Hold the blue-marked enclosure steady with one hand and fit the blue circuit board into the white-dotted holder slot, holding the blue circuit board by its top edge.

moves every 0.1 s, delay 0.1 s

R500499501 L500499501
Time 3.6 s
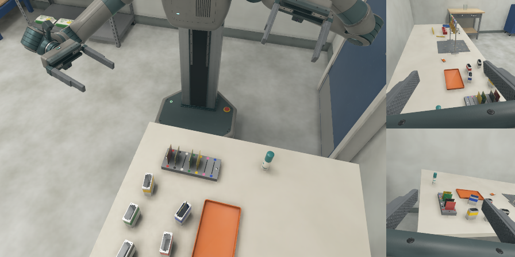C553 R423651418585519451452491413128e360687520 L562611399462532413407484534128e653641471

R500501501 L500501501
R500507501e501508499 L500506501e499509499
R500515501e501516499 L500515502e499517499
R500524501e501524499 L500524502e500524500
R500531501e501529501 L500531501e501529503
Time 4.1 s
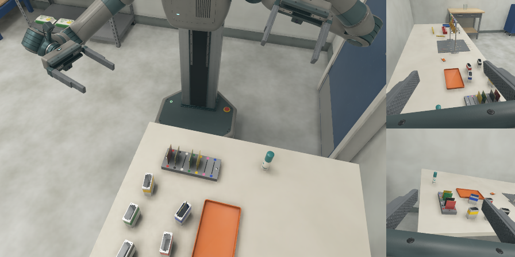C553 R423653418585519451452491413128e360689520 L562613399462532413407484534128e653643471

R500531501e501530500 L500531501e501530502
R500530501e501530500 L500530501e500530501
R500528501e501529499 L500528502e500530500
R500527501e501528499 L500527501e499529499
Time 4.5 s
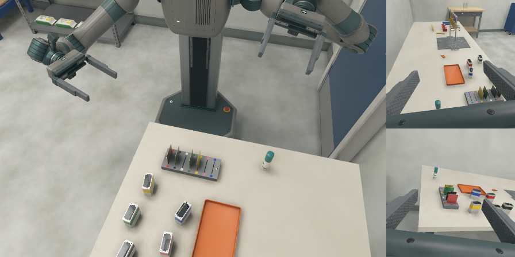C553 R423663418585519451452491413128e360698521 L562623399462532413407484535128e654652472

R500526501e501527499 L500525501e499528499
R500524501e500526499 L500524501e499527498
R500525501e500527499 L500525502e499527499
R500525501e500527499 L500526502e499528498
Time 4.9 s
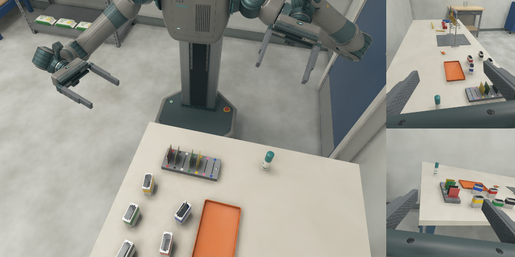C553 R423672418585519451452491413128e360707521 L562632399462532413407484535128e654661472

R500524501e500526498 L501524501e498528497
R500519501e499523496 L501519501e497526494
hold
hold
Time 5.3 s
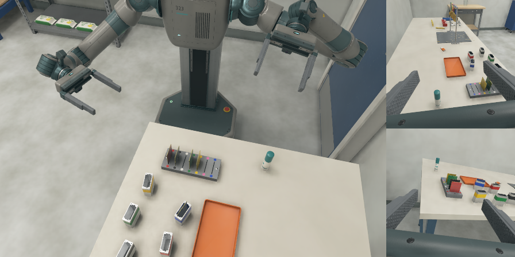C553 R423680418585519451452491413128e360715520 L562640399462532413407484534128e654669472

hold
hold
hold
hold
R503499497500500500487 L497501498500500499481
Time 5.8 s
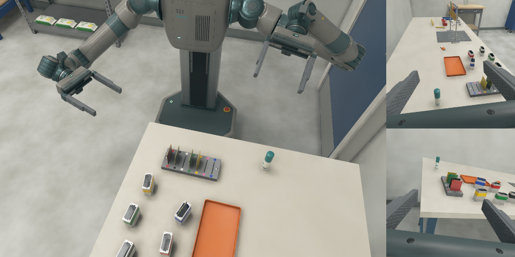C553 R423681418585519451452491413128e360717520 L562641399462532413407484534128e653671471

R508499491501501501474 L494502495501501499461
R515498480502501502500 L488505488503501497500
R523497469503502503487 L483509482505502496480
R530496458504502504500 L475512474507502494500
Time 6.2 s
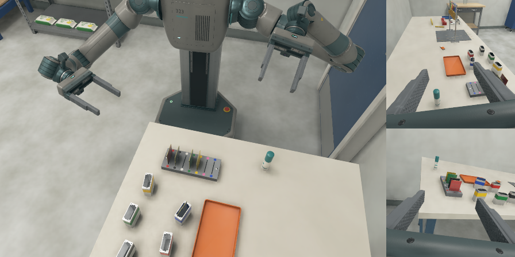C553 R425681415585520451452491413102e360716517 L561642398462534414407485535089e651672468

R536495450504502505500 L469515468508503493500
R539494446505503505500 L465517464509504492500
R540494444505503505500 L463518463510504491500
R541494444505504505500 L462518462510504491500
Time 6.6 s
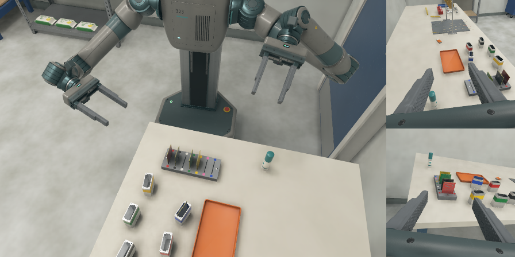C553 R435680400583526451451494413089e365712500 L552647388462543418408489537070e640673453

R541494444505504506500 L462518462510504491500e452500457
R541494444505504506500 L462518462510505492500
R541494444505504506500 L462518462510505492500
R541494444505504506500 L463518462510505492500
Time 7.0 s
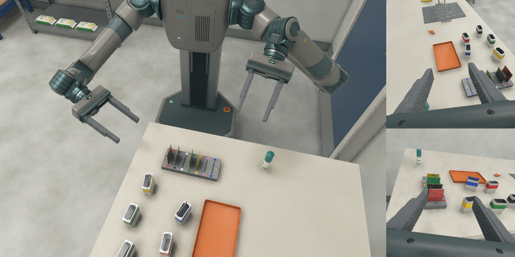C553 R448678381580534450448496415089e375705482 L540653375463556426409493540070e625672440

R540494444504504506500 L462518462509505492500
R540494444504504506500 L463518462509505492500
R540496444505504505500 L463518462509505492500
R541499444505505506500e556464456 L463517462509505492500
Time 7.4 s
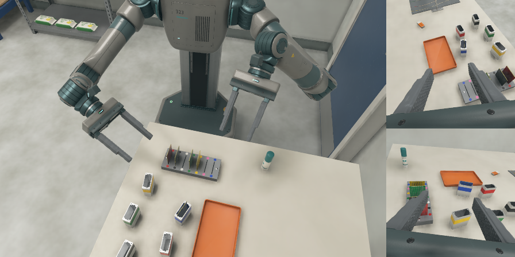C553 R460677363576541449445497416089e387695465 L527659363465568435411497545070e610669430

R541503444506505506500 L463517462510505493500
R542510446505505507500 L463517462510505493500
R540517449505505507500 L465516463509505493500
R536525457505505506500 L468515468508505494500
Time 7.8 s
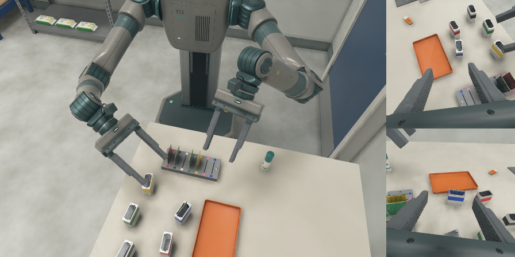C553 R473677344571549449442499418089e405683452 L515665350468578446413499550070e594664423

R530530466504505505500 L473512473506504495500
R522528477503504504500 L480508480505503497500
R514523487 L486505487503502498500
R507513494 L492502493
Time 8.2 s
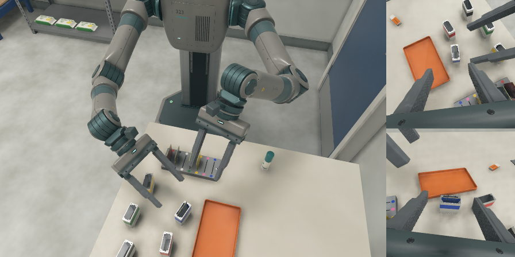C553 R484686331566555449439500421089e421675445 L506670341470584454416500554070e579659419

hold
hold
hold
hold
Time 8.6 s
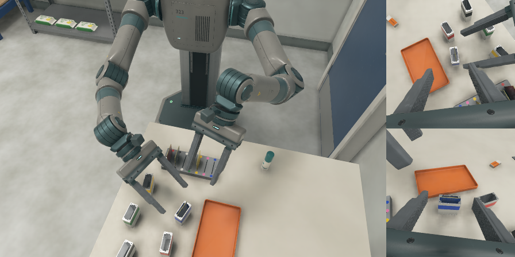C553 R485690329565556449438500422089e423675444 L504670338471585456417500555070e576658419

hold
R499499502
R499498503 L500498502
hold
R499498503
R499498503 L499498502
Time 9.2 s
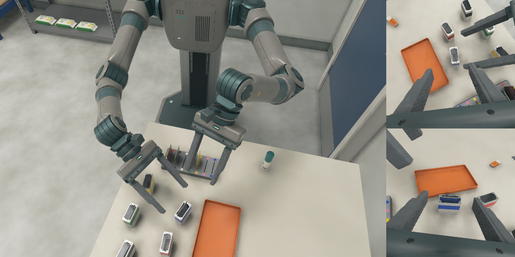C553 R485690330565556449438500422089e423675444 L504670339471585456417500555070e576658419

hold
hold
hold
R502504500 L497501499
R504510498500500500490 L494504496500500500488
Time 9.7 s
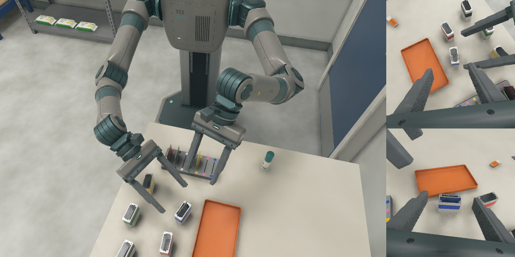C553 R485689330565556449438500422089e423675444 L504670339471585456417500555070e576658419

R509520493500499500500 L489511490
R513528490 L483517484500500500476
R515531489 L478525479
R515530490 L475529476499500499491
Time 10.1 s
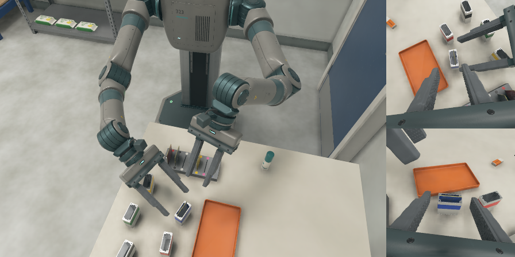C553 R487695328565556449438500421079e427675444 L501673336471585456417500555044e573658418

R511525493500500501500 L477530478
R508519496 L480528482499500500491
R505512500 L485527485
R502506502 L488526489
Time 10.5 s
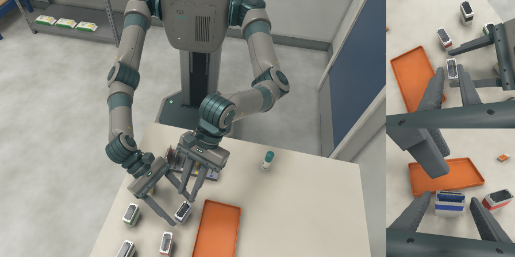C553 R492704324565557450439500421079e435674442 L494683328471585456417500555026e563660418

L492523493
L495517496
L498509498
hold
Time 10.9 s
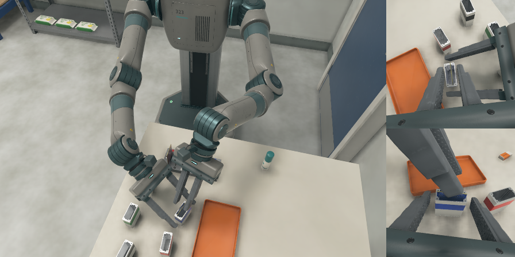C553 R492706324565557450439500421079e437674442 L490691325471585456417500555026e560663418

hold
R500498503500500500460
R500498503500500500460
R500498503500500500460
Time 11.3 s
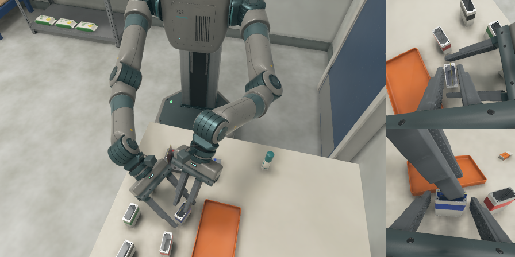C553 R492706324565557450439500421064e437674442 L490692325471585456417500555026e559664418

R499498503499500500490
R499498503499500500490
R499498503500500500490
hold
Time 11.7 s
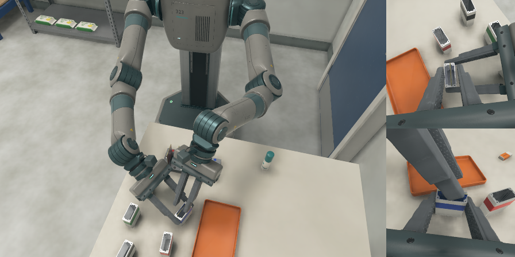C553 R492706323565557450439500421054e437674442 L490692325471585456417500555026e559664418

R500498504
hold
hold
hold
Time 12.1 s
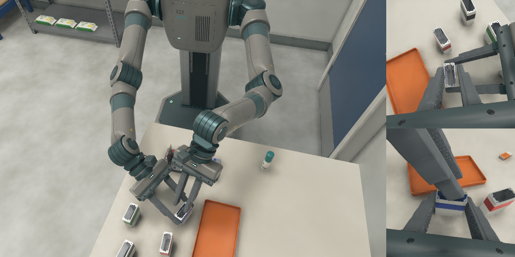C553 R492706323565557450439500421054e437673442 L490692325471585456417500555026e560664418

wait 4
R499498504
hold
hold
R500498504
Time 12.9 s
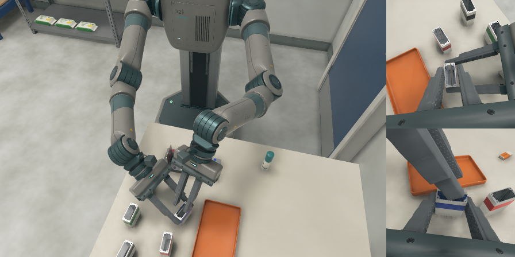C553 R492706324565557450439500421054e437673442 L490692325471585456417500555026e560664418

hold
hold
hold
L499501502500502499500e497496500
L499504502500504499492e502489499
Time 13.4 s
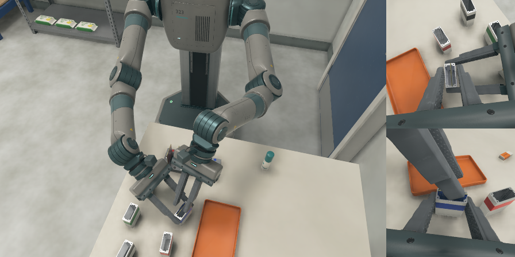C553 R492706324565557450439500421054e437674442 L490692325471585456417500555026e560664418

L498507501500505500500e508480499
Re504495499 L501509501500505500496e512475500
L502511501e509482499
L502511502e504492499
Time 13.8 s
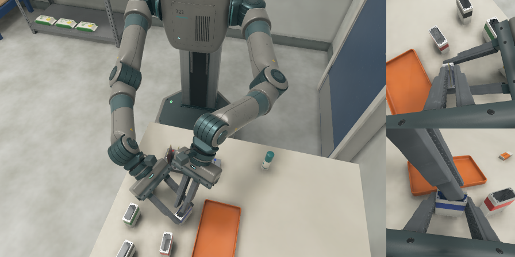C553 R492706324565557450439500421054e437674442 L490695325469585457420501560013e563659418

hold
L500504502
hold
L500500502500500500486
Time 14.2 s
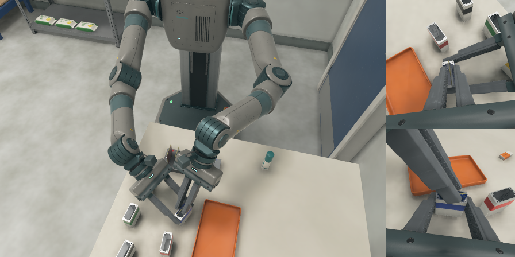C553 R492706324565557450439500421054e436674442 L490697325469585458420501560013e565657418

hold
hold
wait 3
L500494502
L500489501
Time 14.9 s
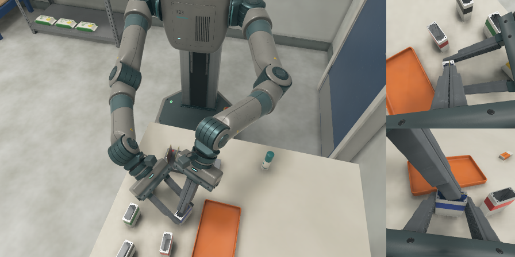C553 R492706324565557450439500421054e436674442 L490698325469585458420501560000e565657418

L499480501e492483500
L499471502e492469500
L499464502e494452503
L501465502e493456503
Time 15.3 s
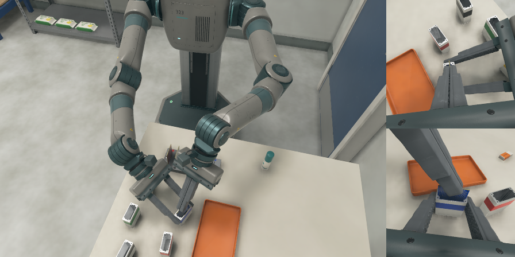C553 R492706324565557450439500421054e436674442 L490693324469585458420500560000e565652418

L502474502500499500500
hold
L501495501
hold
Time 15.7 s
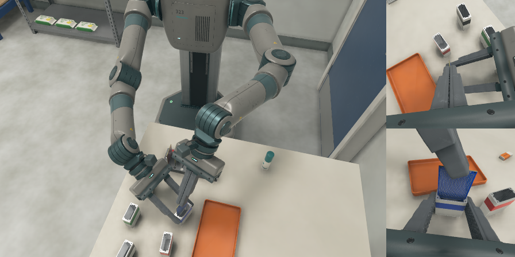C553 R492705324565557450439500421054e436674442 L490684325469585458420500560000e565641419

hold
hold
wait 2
L501499502
hold
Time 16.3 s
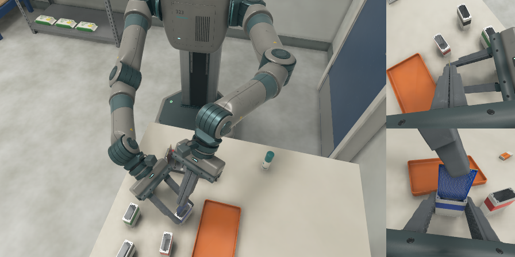C553 R492706324565557450439500421054e436674442 L490684324469585458420500560000e564640419

hold
hold
L500494502
L500488502500498500500
L501479504500496500500
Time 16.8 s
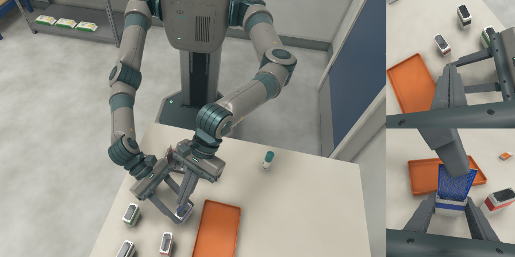C553 R492706324565557450439500421054e436674442 L491684325468585458420500560000e565641419

L503473508500494500500
L505472522500491499500
L507476537500489499500
L508484552500488499500e536483507
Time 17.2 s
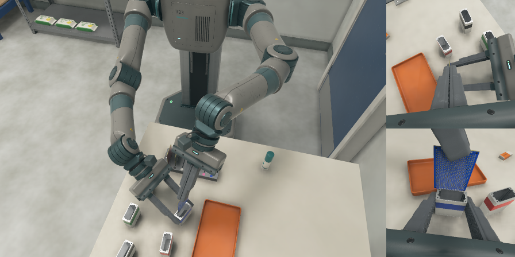C553 R492706324565557450439500421054e436674442 L491677327471585456417500555000e566636420

L507493562500487500500e539486508
L504498567500487500500e533487508
L500503569501487500500e526489508
L496505569501487500500
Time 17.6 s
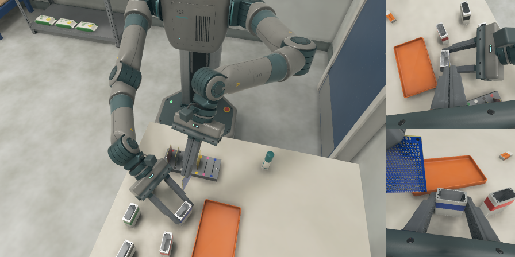C553 R492706324565557450439500421054e436673442 L494673344478585451410501543000e579631422

L493509567501488500500
L492517559501489500500
L492527549501491500500
L494536532
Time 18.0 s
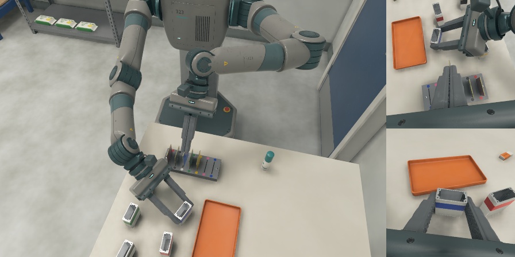C553 R492706324565557450439500421054e436673442 L493676364484584449405500530000e584628424

L496540518
L498534508
L499525504
L500514503
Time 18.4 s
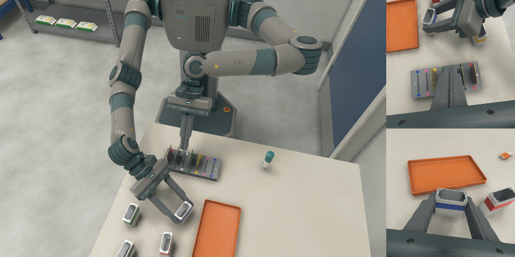C553 R492706324565557450439500421054e437673442 L491688372487585448403500525000e584633423

L500506502
hold
hold
hold
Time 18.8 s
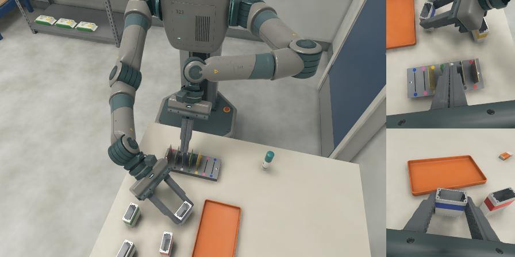C553 R492706324565557450439500421054e436673442 L492691372487585449403500525000e584635422

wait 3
L499500501499500500500
L498501500
L498502500
hold
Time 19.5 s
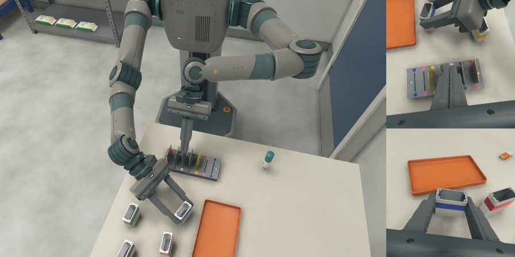C553 R492706324565557450439500421054e436673442 L491692372487585448403500525000e584635422

L499501501
L500501501
L500502501
L500503501
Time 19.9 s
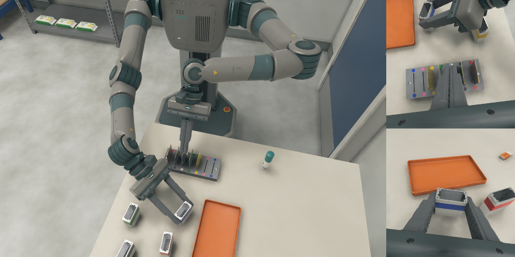C553 R492706324565557450439500421054e436673442 L491693372487585448403500525000e584636422

L499504501
L499504501
L499505501
L499505502
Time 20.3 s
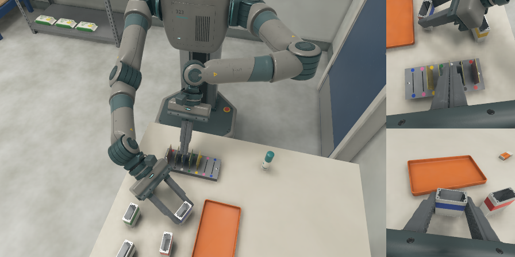C553 R492706324565557450439500421054e436673442 L491694372487585448403500525000e584636422

L500505502
L500505501
L500504501
L499504501
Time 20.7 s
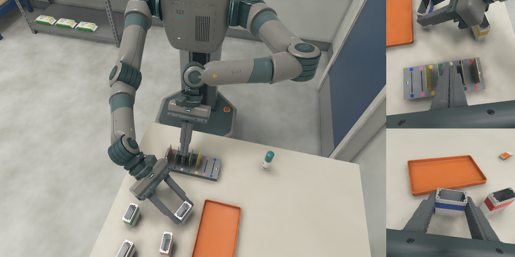C553 R492706324565557450439500421054e436673442 L491696372487584448403500525000e584638422

L499503502
L500499501
hold
L500499501
hold
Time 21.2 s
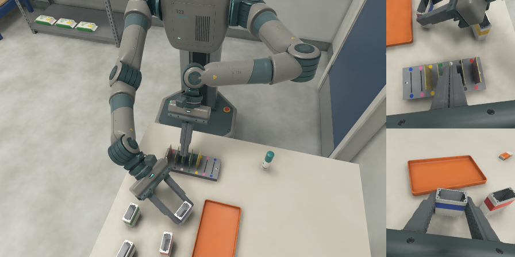C553 R492706324565557450439500421054e436673442 L491697372487584448403500525000e584638422

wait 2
R500498503500500500523 L499499501500500500514
L499499502
hold
R499499503
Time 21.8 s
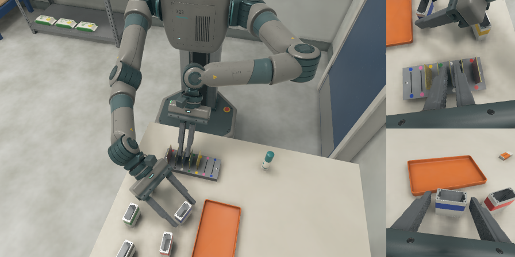C553 R492705324565557450439500421077e437673442 L491697372487585448403500525014e584638422

hold
R498495504 L500495501
R496490506 L500491501
R493481508 L500482502
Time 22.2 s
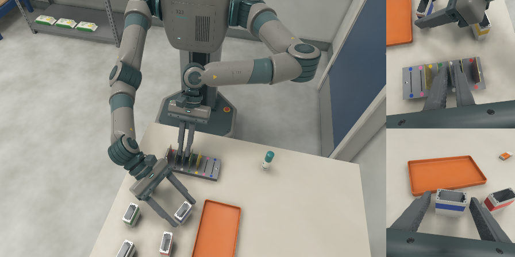C553 R492705324565557450439500421077e437673442 L491696372487585448403500525014e584638422

R489472511500500500509 L500473504500500500528
R483464515 L501462508
R479458519500500500522 L502455515500500500540
R475456521 L503453519500500500521
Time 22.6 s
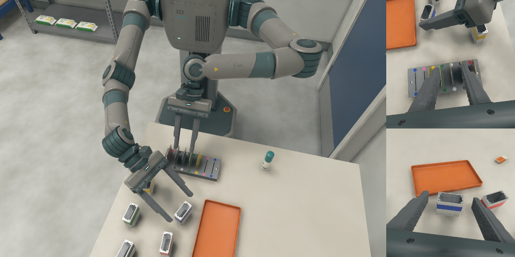C553 R489697327565558450439500421099e430674443 L492688373487585448403500525054e584634423

R474457522 L503455521500500500516
R478464519 L503464518
R483473515 L503473513
R490483510 L502484508
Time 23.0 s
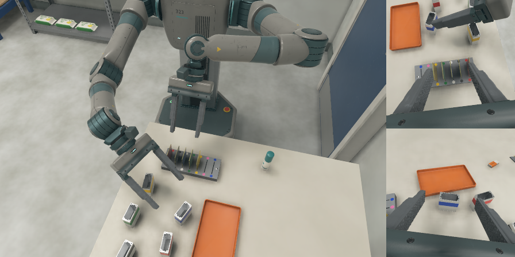C553 R481684333564558450439500421099e418673445 L492675379486584448403500525070e585627425

hold
L500496503
L500498502
hold
